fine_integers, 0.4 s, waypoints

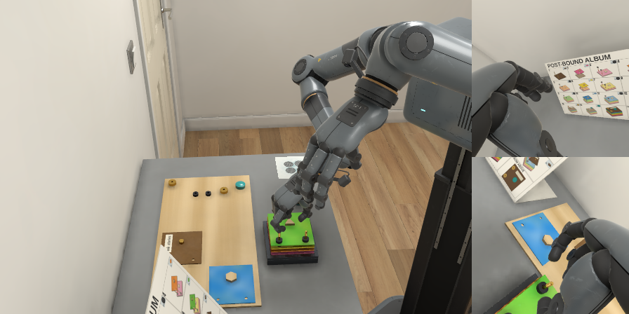R 435 -195 980, -1 2 -100, 98 -20 -1, 28, tips 17 16 108, 27 77 109, 6 44 75, -13 40 67. L 602 59 1368, 0 0 -100, -100 0 0, 96, tips 17 13 122, 29 -106 123, 6 -107 125, -18 -107 121. Base. Camera 1103 477 1858, -49 -66 -58, -79 61 -3
43460,-19479,97999,-24237,-19703,-36,2790,1666,1594,10818,2672,7677,10898,560,4392,7482,-1310,4013,6665,60227,5920,136790,-22206,22208,-11,9600,1686,1264,12196,2906,-10597,12349,560,-10689,12459,-1799,-10703,12099,0,0,0

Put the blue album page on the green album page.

55428,-23071,96287,-27894,-14250,-120,2777,1675,1541,10867,2629,7665,10891,560,4371,7466,-1327,4012,6676,60375,5957,136694,-22218,22209,-1,9600,1685,1264,12196,2906,-10597,12349,560,-10689,12459,-1799,-10703,12099,-3,-3,1
